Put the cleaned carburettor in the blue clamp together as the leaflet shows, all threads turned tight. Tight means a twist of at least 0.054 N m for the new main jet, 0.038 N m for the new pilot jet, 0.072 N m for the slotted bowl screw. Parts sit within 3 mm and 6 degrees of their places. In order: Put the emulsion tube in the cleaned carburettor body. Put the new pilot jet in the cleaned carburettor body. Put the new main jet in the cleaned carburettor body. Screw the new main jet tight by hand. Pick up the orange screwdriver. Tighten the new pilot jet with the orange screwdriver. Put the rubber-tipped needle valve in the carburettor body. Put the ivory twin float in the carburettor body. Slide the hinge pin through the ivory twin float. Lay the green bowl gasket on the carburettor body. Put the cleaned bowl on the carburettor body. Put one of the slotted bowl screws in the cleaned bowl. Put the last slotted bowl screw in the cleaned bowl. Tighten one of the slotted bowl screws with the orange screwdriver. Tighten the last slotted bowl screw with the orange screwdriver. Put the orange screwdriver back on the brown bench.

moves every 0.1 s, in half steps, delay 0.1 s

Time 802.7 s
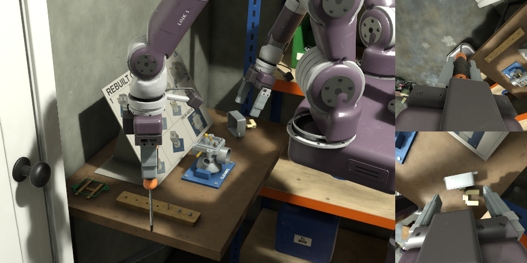C529 R541692639464592486463500593092e583584611 L477646473500600500492500600033e522536476

hold
hold
hold
R497504499
R494512496
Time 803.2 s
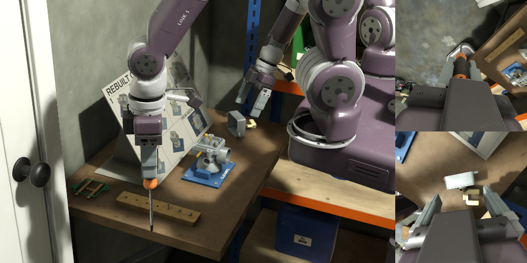C529 R541692639464592486463500593092e583585611 L477646473500600500492500600033e522536476

R491522495
R489526494498500501495
R488528492
R487528494500500500495
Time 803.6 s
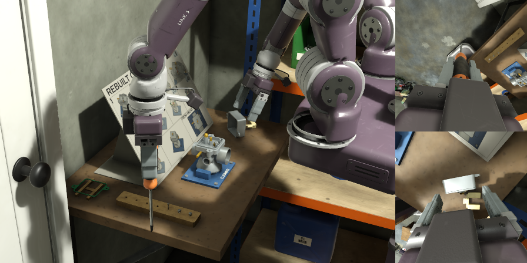C529 R539697638464592485463501593087e581589611 L477646473500600500492500600033e522536476

R490524496
R493518494
R496514495
R497510497
